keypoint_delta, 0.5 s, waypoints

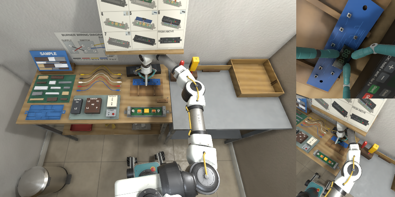R -15 960 614, 0 100 0, 0 0 100, 25, tips 0 -20 166, 15 11 166, -14 11 166. Camera 954, 0 90 44, 100 0 0

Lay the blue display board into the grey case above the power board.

R501484423499501516499500483t500509496i496493497m503493498
